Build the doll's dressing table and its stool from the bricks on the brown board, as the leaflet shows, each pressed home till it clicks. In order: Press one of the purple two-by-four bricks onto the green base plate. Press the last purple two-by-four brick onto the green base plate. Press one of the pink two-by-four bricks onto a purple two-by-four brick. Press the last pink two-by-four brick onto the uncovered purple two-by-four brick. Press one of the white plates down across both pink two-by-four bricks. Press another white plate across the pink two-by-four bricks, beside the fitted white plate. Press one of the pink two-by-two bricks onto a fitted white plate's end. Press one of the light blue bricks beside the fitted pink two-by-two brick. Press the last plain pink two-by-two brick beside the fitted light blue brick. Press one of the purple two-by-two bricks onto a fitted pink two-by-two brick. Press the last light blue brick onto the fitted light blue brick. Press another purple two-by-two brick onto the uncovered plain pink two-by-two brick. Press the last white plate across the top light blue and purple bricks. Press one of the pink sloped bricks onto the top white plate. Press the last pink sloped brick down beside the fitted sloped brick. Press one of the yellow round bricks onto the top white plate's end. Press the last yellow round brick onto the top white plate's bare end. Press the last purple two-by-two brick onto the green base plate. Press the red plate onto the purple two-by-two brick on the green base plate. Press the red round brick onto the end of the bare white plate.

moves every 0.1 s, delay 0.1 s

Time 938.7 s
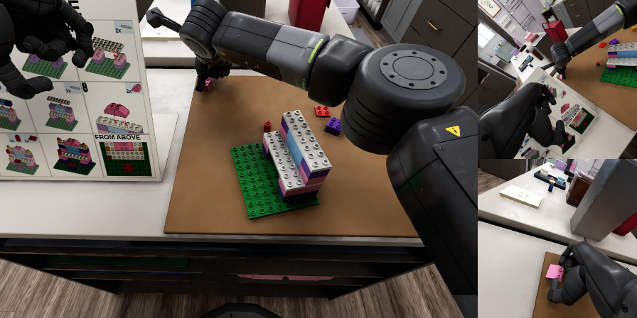C553 R478595385475597506525501597018t517523606i517570607m506543574r490540566l479539559e546547307 L449545315500600500464500407021t516478607i517428608m507456574r490459566l479461559e376533264 E502542

hold
Rt501503501i501496501
Rt501504500
Rt501505500i501495500
Rt500501499i500498499r500500499
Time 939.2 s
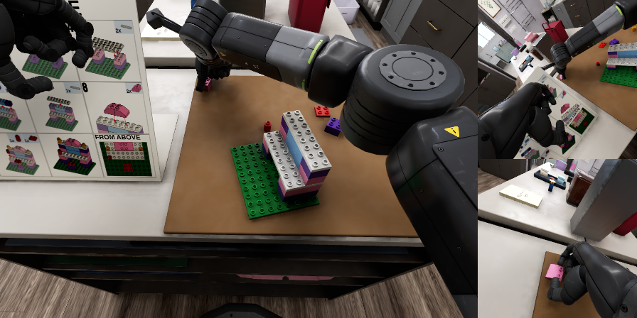C553 R478596385475597506525501597015t517525607i518567608m506543575r490540567l479539559e546548307 L449545315500600500464500407021t516478607i517428608m507456574r490459566l479461559e376533264 E502542

Rt500505497i500494497m500500498r500500498l500500499
R501500499t500509496i501490495m500500497r500500497l500500497
Rt501512496i502489495m500500497r500500497
Rt501512495i502488495m500500497r500500497l501500497
Rm500500497r500500497l501500498
Rm500500497r500500497l500501498
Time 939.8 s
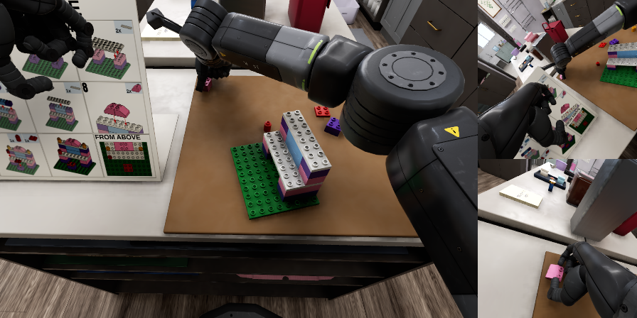C553 R478596385475597506525501597015t517525607i517567608m506543571r490540563l479539556e546548307 L449545315500600500464500407021t516478607i517428608m507456574r490459566l479461559e376533264 E502542

Rm500500497r500500497l500500498
R501497499
R501489499m500500497r500501497l500501498
R502477498500501500500
R506460494500502500500m500500497l500501498
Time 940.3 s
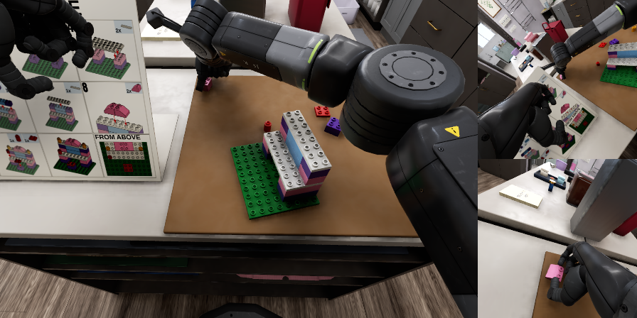C553 R478595385476597505525501597015t517525607i517567608m506543567r491540559l479540553e546547307 L449546315500600500464500407021t516478607i517428608m507456574r490459566l479461559e376533264 E502542

R513450488500504500500r499501499l500501499
R525452478500508500500
R536462469500511500500m500501498r499501499l500501499
R544475463500514500500
R547484460499514500500
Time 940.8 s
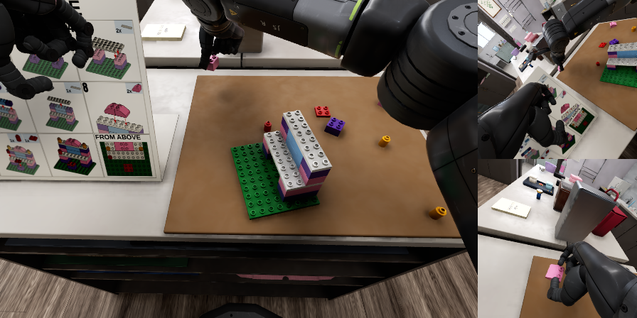C553 R486576378476597508534500594015t517525607i517567608m506544564r490541557l478541551e556535306 L449546315500600500464500407021t516478607i517428608m507456574r490459566l479461559e376533264 E502542

R548489459499515500500m500501500r500502499
R549490458499515499500
R548490458499516499500
R548491457499516499500
R545491454499519500500
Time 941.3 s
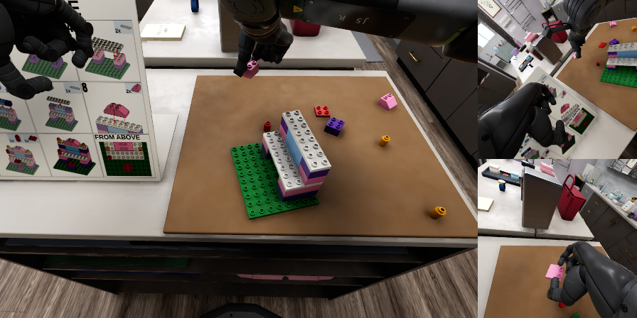C553 R508570360479597514556500583016t517525607i517567608m506545563r490543556l478542551e578527301 L449546315500600500464500407021t516478607i517428608m507456574r490459566l479461559e376533264 E502542

R540492452499522500500e526483483
R531494448499527500500e510469481
R522495446499530499500e496459480
R511498447499532499500e481455481
R504500452499531499500e474460484
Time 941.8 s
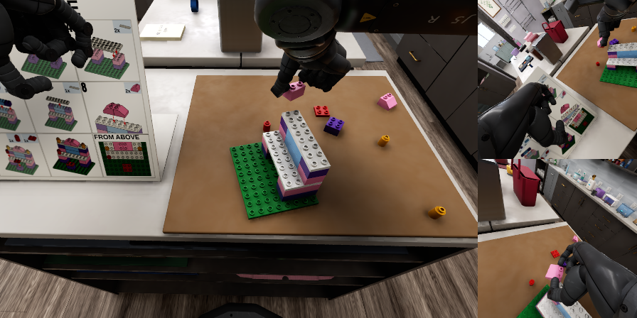C553 R525566337485597521583501556016t517525607i517567608m506545563r490543556l478542551e587516293 L449545315500600500464500407021t516478607i517428608m507456574r490459566l479461559e376533264 E502542

R501505464499525500500e474470488
R501508476499517500500e480480491
R501506488499509500500e488489495
R501503495e494495498
hold
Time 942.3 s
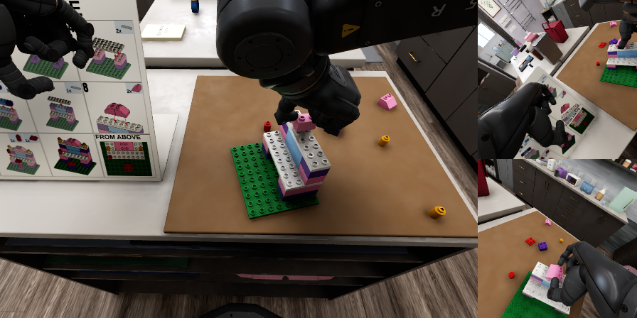C553 R527569322494597524597500524016t517525607i517567608m506545563r490543556l478542551e578503287 L449546315500600500464500407021t516478607i517428608m507456574r490459566l479461559e376533264 E502542

hold
hold
hold
R501502500501499501500
R502505500501499502500e502497497
R502506500e500495495
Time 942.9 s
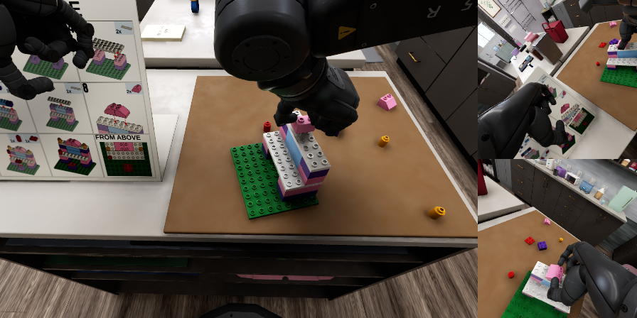C553 R527570322493597524597501524016t517525607i517567608m506545563r490543556l478542551e578503287 L449546315500600500464500407021t516478607i517428608m507456574r490459566l479461559e376533264 E502542

R502505499t500514494i503486493e497493495
R501506499t501519492i504482490e497497499
R501508499i504481490
R501511500t501520491
R501512500
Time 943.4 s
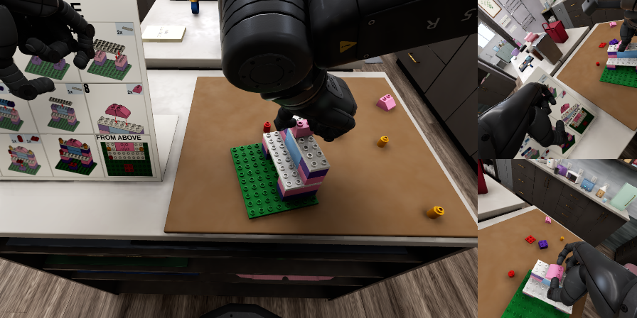C553 R527572323492597525597502524016t517525607i522567607m506545563r490543556l478542551e577501286 L449546316500600500464500407021t516478607i517428608m507456574r490459566l479461559e376534265 E502542

R500511501
hold
hold
R501505500499499500500t500510497i498489497
R501501499500499500500t500500501i500499500
R501500499t500499500i500501500
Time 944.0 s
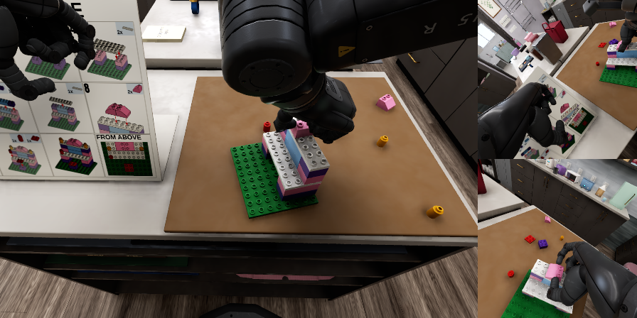C553 R527573323492596526597502523016t517525606i522567607m506545563r490543556l478542551e577501287 L449546316500600500464500407021t516478607i517428608m507456574r490459566l479461559e376534265 E502542

R501500499500500500500t500498500i501502500
R501499499t500497500i501503500
R502495499t500497500
R507485502500499500500i499502501m500499503r500499502l500499501
R515478509499498499500t499499500i497502501m500499506r500497503l501497503
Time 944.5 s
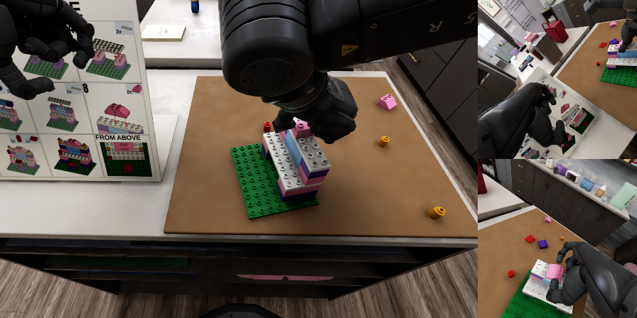C553 R528572322492596526597502523020t518522606i523570607m506545563r490543556l478542551e577501286 L449546315500600500464500407021t516478607i517428608m507456574r490459566l479461559e376533264 E502542

R530485520497495499500t499500500i496502501r500499505l501498505
R543498531495492498500m500500506r500499503
R552511537494491498500i497500500m500500505r500500502l500500502e539519496
R552516537494491498500m500499505r500501503l500500503e535520496
R552518537495491498500i498500500r500501504e531521497
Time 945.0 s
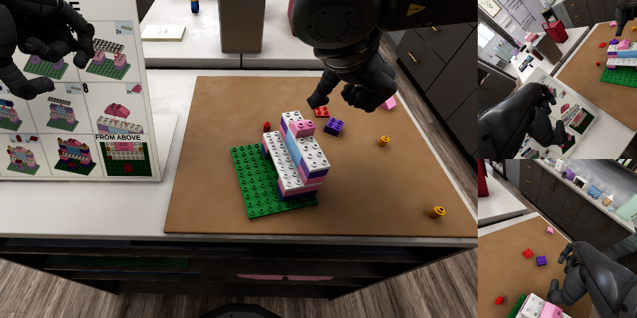C553 R544569335492598518594502533021t517522606i518572608m506544572r490541561l479539556e590504283 L449546315500600500464500407021t516478607i517428608m507456574r490459566l479461559e376533264 E502542

R551518536495491497500l500500503e528521498
R552519536495491497500r500500502e524521499
R552519537495491497500r500499501e520521500
R552519537496491497500l501500501e516520501
R551519537496491496500r500499501
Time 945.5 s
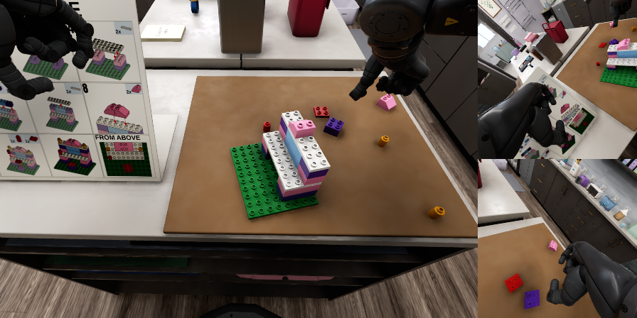C553 R568579352494600507588502547021t517522606i517572608m506543574r490541565l478539559e603514282 L449546315500600500464500407021t516478607i517428608m507456574r490459566l479461559e376533264 E502542

R549519536496491496500r500499501e511526507
R545519533496491496500e510527507
R534518524498493497500e506522507
R522515515499496498500e503515505
R509509507e500508504
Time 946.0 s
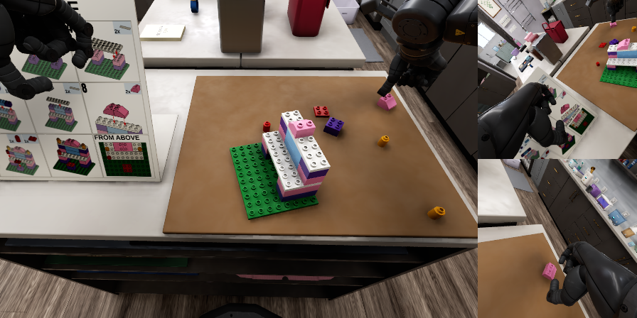C553 R589588367500600500581500558021t517522606i517572608m506543574r490540566l479539560e608525284 L449545315500600500464500407021t516478607i517428608m507456574r490459566l479461559e375533264 E502542

R503502503
hold
hold
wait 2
R499499499
R498499499
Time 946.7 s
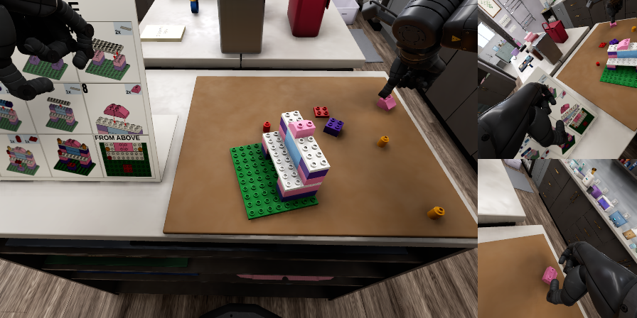C553 R591590369500600500581500558021t517522606i517572608m506543574r490540566l479539560e609527285 L449546315500600500464500407021t516478607i517428608m507456574r490459566l479461559e376534264 E502542

hold
hold
hold
R501504498500499500500
R502509498
R502513498
